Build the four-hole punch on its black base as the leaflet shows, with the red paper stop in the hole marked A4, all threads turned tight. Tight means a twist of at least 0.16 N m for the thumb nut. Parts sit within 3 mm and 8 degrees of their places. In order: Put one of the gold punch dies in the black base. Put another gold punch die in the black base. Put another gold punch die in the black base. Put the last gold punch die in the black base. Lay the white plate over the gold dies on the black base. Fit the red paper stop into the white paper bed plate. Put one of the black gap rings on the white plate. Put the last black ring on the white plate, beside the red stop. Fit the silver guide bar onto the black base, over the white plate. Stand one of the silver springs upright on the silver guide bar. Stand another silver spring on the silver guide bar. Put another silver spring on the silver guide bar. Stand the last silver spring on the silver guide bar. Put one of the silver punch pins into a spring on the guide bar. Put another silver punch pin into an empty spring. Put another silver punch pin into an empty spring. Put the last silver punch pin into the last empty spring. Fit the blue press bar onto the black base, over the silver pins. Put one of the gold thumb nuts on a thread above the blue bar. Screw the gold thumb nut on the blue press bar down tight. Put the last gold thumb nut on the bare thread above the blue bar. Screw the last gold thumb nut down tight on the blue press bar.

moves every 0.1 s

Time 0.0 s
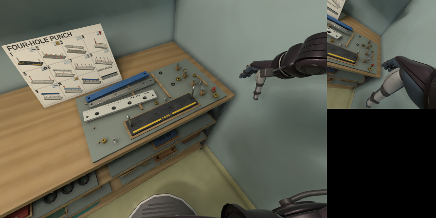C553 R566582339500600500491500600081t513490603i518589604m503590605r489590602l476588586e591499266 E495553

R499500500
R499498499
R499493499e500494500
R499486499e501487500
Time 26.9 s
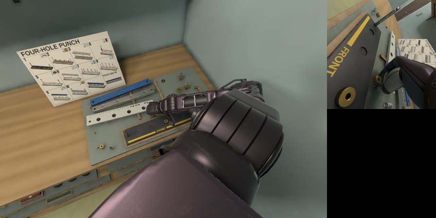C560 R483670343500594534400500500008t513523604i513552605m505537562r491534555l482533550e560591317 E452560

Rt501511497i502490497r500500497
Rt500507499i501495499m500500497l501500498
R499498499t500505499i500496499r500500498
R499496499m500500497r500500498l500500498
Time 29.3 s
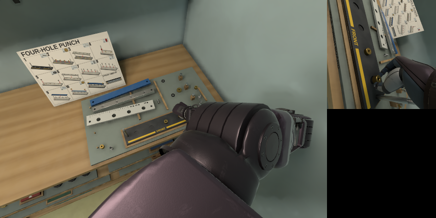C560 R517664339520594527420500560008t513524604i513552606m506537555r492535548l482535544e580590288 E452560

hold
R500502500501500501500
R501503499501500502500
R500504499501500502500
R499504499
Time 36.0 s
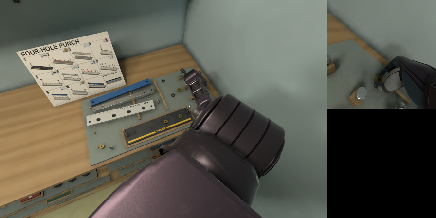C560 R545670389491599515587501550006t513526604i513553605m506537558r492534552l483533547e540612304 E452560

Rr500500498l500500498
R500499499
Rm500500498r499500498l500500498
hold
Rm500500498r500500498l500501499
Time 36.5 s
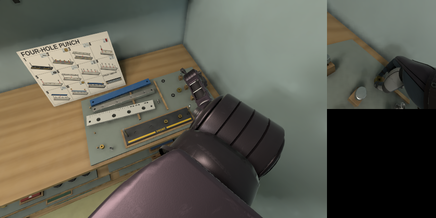C560 R545670389491599515587501550006t513526604i513553605m506537556r492534550l483533545e540612304 E452560

hold
Rm500501498r500501499l500501499
R499498499
R499495499
R498490497
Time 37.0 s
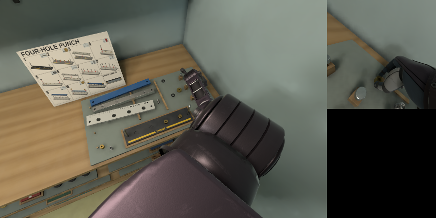C560 R545669389491599515587500550007t513526604i513553605m506538553r492534548l482534543e540612304 E452560

R495483495500499500500t502513496r500501499l500501499
R486480486500495500500e512503486
R474483473500489499500
R464490462500484499500
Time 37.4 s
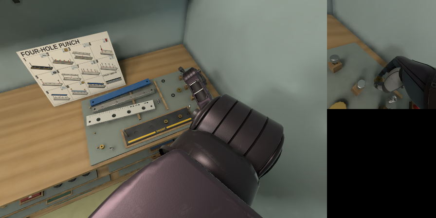C560 R541663385491599514585500553007t513526604i513553605m506538553r492535547l482535543e544613298 E452560

R460495458500481499500
R459497458500480500500
R459498458500480500500e510504470
R459499459500481500500e510502473
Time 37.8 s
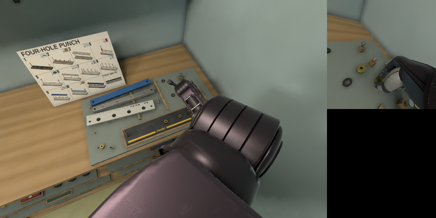C560 R525661368488599512567499575007t513526604i513553605m506538553r492535547l482535543e548616285 E452560

R458499458500480500500
R458499458500480500500
R459498458500480499500
R459498458500480499500e504500482
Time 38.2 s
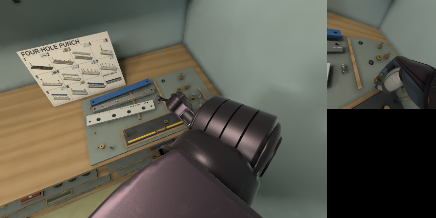C560 R509660352487599509545498589007t513526604i513553605m506538553r492535547l482535543e550617275 E452560

R459498459500480500500e503500485
R459499460500481500500e501500487
R458499459500481500500e498501488
R460499460500482500500
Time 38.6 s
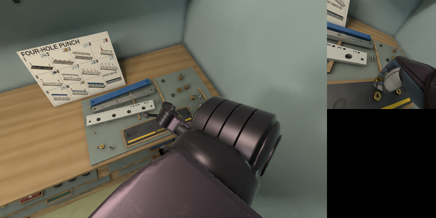C560 R493660336486599506520497598007t513526604i513553605m506538553r492535547l482535543e550617269 E452560

R463501462500482500500
R471504471500486500500
R481509481500491500500
R490511491499496500500
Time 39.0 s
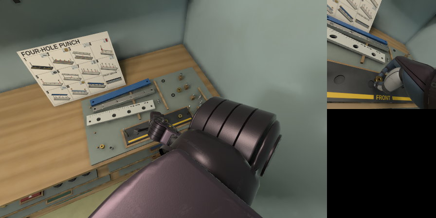C560 R482661324485599503501497600007t513526604i513553605m506538553r492535547l482535543e548618266 E452560

R496509497
R498506499
hold
hold
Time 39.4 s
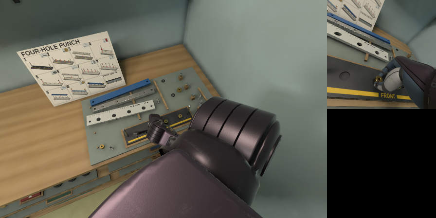C560 R481664323485599502500498600007t513526604i513553605m506538553r492535547l482535543e548618265 E452560

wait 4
R499500500
hold
Rt500513496i502486495r500501499
hold
R500500500
R499501500
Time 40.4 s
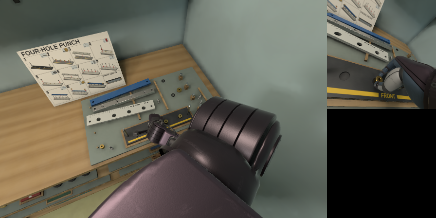C560 R481664323485599502500498600007t512526604i513553605m506538553r492536547l482535542e548618265 E452560

R499504500
R498505500
R499505500
R499504500
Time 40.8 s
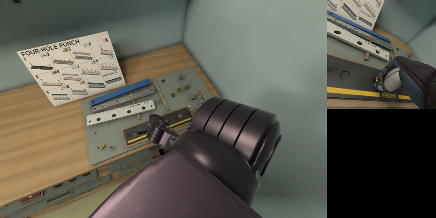C560 R481666323485599502500498600007t512526604i513553605m506538553r492536547l482535542e547619265 E452560

R499504499
R499503499
hold
hold
